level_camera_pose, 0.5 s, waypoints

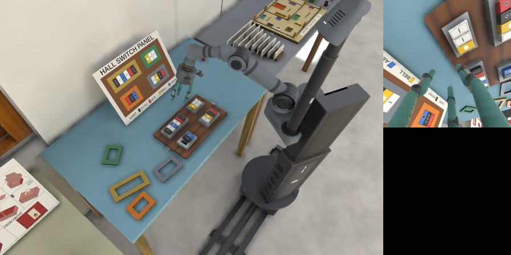R -57 1181 1023, -25 95 -17, 88 14 -46, 64. Base. Camera 2219, 1 82 57, 100 -1 0
R486795506475595483588514454064 B500500500

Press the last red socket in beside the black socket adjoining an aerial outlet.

R501795554472596491571514431064
